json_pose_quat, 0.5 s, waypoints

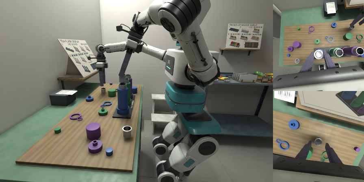R 602 -201 97, -1 0 -100, 4 -100 0, 62. L 414 119 251, 34 0 -94, 0 -100 0, 40. Base. Camera 337 800 394, 0 -94 -33, -100 -1 2
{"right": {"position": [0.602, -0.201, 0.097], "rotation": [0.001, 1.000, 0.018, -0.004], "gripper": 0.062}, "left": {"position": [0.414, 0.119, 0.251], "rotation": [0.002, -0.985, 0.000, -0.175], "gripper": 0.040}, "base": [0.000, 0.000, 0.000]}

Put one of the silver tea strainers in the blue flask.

{"right": {"position": [0.602, -0.201, 0.082], "rotation": [0.002, 1.000, 0.018, -0.001]}, "left": {"rotation": [0.000, -0.985, 0.000, -0.173], "gripper": 0.031}}
